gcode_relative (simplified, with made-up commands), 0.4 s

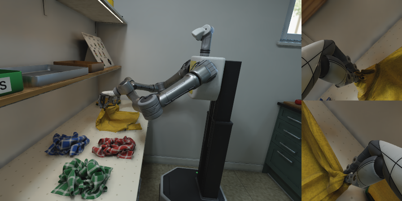R 733 -198 874, 9 2 -100, 92 38 9, 0, tips 17 42 135, 26 54 136, 5 52 136, -11 52 131. L 725 109 945, 34 1 -94, -93 19 -33, 0, tips 17 -42 135, 26 -55 136, 9 -55 136, -11 -52 132. Base. Camera 329 1206 1313, 6 -96 -26, -99 -8 7

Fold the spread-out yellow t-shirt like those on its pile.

T1 G91 G1 X-17.0 Y-1.3 Z-4.3 A-0.5 B0.9 C-2.3 S0.5
T2 G91 G1 X-35.5 Y-6.2 Z-15.6 A0.0 B5.1 C-0.1 S0.0
